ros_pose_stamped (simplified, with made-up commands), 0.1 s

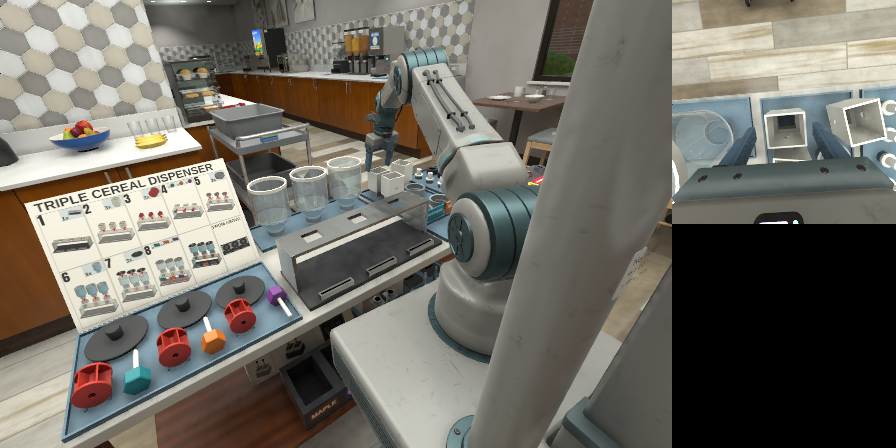R 735 -267 121, 21 3 -98, 8 -100 -1, 80. Base. Camera -144 337 502, 78 -37 -50, -46 -88 -7
pose: {position: {x: 0.7352, y: -0.2668, z: 0.1214}, orientation: {x: -0.993, y: -0.041, z: -0.107, w: 0.009}}
gripper: {position: 0.0800}
base: {forward: 0.0000, left: 0.0000, turn_left: 0.000}

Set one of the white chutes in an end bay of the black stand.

pose: {position: {x: 0.7350, y: -0.2699, z: 0.0993}, orientation: {x: -0.993, y: -0.041, z: -0.110, w: 0.009}}
